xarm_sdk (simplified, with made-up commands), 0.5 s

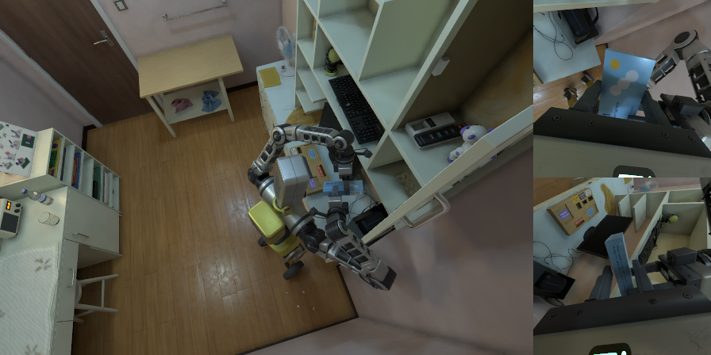R 198 -149 680, 67 57 -48, 18 50 85, 36. L 252 -157 687, -18 -50 -85, -71 -53 46, 68. Base. Camera -207 -332 1632, 22 39 -89, 79 -61 -8
right.set_servo_cartesian([198.0, -149.1, 680.3, 119.5, 13.5, 138.0])
right.set_gripper_position(276)
left.set_servo_cartesian([252.0, -156.8, 687.3, 151.3, -15.3, -45.0])
left.set_gripper_position(525)
base.move(0.0, 0.0, 0.0)

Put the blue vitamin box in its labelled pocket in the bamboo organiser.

right.set_servo_cartesian([177.7, -166.7, 695.5, 119.5, 13.5, 138.0])
right.set_gripper_position(343)
left.set_servo_cartesian([258.8, -143.9, 684.7, 151.5, -17.0, -46.6])
left.set_gripper_position(510)
